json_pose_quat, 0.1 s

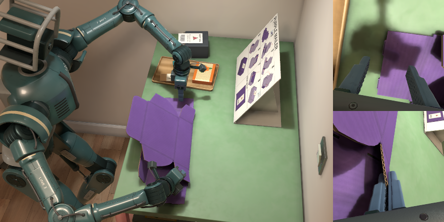R 575 -158 42, 30 80 -52, 55 30 78, 3. L 523 256 48, 0 0 -100, 0 -100 0, 58. Base. Camera 713 -1127 1391, -13 68 -72, 99 15 -3
{"right": {"position": [0.575, -0.158, 0.042], "rotation": [0.015, -0.334, -0.805, -0.489], "gripper": 0.003}, "left": {"position": [0.523, 0.256, 0.048], "rotation": [0.001, 1.000, -0.002, -0.001], "gripper": 0.058}, "base": [0.000, 0.000, 0.000]}

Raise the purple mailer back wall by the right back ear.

{"right": {"position": [0.578, -0.159, 0.044], "rotation": [0.063, -0.385, -0.779, -0.490], "gripper": 0.000}, "left": {"position": [0.523, 0.256, 0.049]}}
